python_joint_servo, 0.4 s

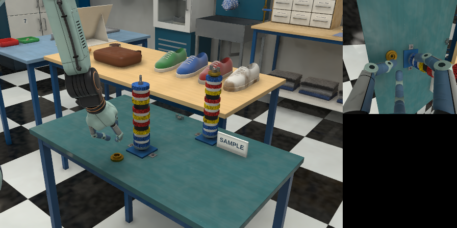R joints 36 29 134 106 30 -110, 378 -163 98, 48 17 -86, 79 -50 34, 39, tips 0 -16 147, 39 22 147, -19 9 147. Torso joints 279. Base. Camera -248 -930 612, 70 58 -41, 65 -76 2
arm.servo_j([0.621, 0.512, 2.339, 1.856, 0.524, -1.920])
arm.gripper.move(0.039)
arm.move_thumb(0.000, -0.016, 0.147)
arm.move_index(0.039, 0.022, 0.147)
arm.move_middle(-0.019, 0.009, 0.147)
torso.move(0.279)
base.move(0.000, 0.000, 0.000)

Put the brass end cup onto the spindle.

arm.servo_j([0.622, 0.512, 2.339, 1.856, 0.525, -1.920])
arm.gripper.move(0.112)
arm.move_thumb(0.000, -0.064, 0.151)
arm.move_index(0.064, 0.037, 0.148)
arm.move_middle(-0.059, 0.034, 0.150)
